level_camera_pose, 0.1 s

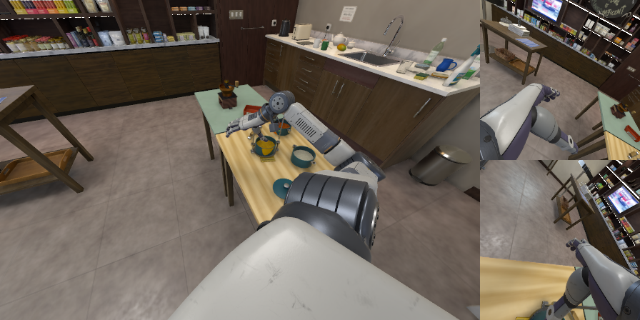R 28 436 554, -4 98 18, -99 -7 13, 96, tips 15 -37 106, 21 130 107, 4 131 108, -12 131 104, -31 125 84. L -494 166 192, 46 49 74, 86 -4 -51, 96, tips 15 12 123, 21 -106 124, 4 -106 125, -13 -107 122, -28 -104 102. Base. Head -52 45. Camera 593, 0 71 70, 100 0 0
R507609389496598518401493513096t500500500i500500500m500500500r500500500l500500500 L376542298546549574586496449096t500500500i500500500m500500500r500500500l500500500 B500500500 E500500

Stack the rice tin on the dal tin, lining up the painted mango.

R521612386494598517400494498096t501500500r500501500 L376542298546550574586496449096
